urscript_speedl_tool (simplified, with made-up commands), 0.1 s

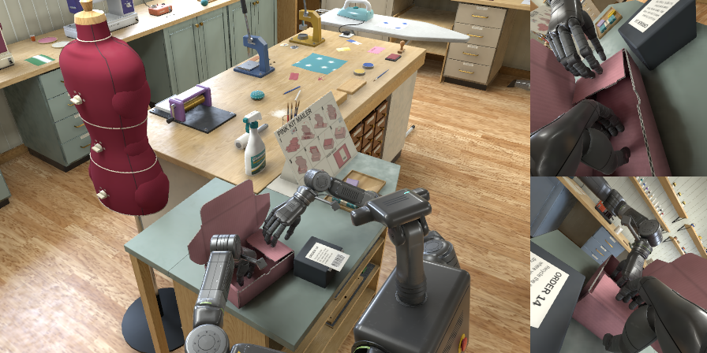R 27 1001 1068, -32 94 -12, -65 -31 -69, 61, tips 15 11 124, 21 84 125, 4 90 125, -13 83 122, -27 84 109. L -85 1060 961, -11 99 -6, -44 -10 -89, 26, tips 15 -26 124, 21 -67 125, 4 -68 126, -13 -68 122, -28 -70 109. Base. Camera 1920, -1 58 82, 100 2 0

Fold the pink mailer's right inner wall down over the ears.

right: speedl(in_tool([0.003, 0.043, 0.043, 0.19, -0.01, 0.04]), a=5)
right: rq_move(109)
right: set_thumb([0.000, 0.000, 0.000])
right: set_index([0.000, 0.000, 0.000])
right: set_middle([0.000, 0.000, 0.000])
right: set_ring([0.000, 0.000, 0.000])
right: set_little([0.000, 0.000, 0.000])
left: speedl(in_tool([-0.004, 0.003, 0.003, 0.00, 0.00, 0.00]), a=5)
left: rq_move(160)
left: set_thumb([0.000, 0.000, 0.000])
left: set_index([0.000, 0.000, 0.000])
left: set_middle([0.000, 0.000, 0.000])
left: set_ring([0.000, 0.000, 0.000])
left: set_little([0.000, 0.000, 0.000])
set_base([0.000, 0.000, 0.00])
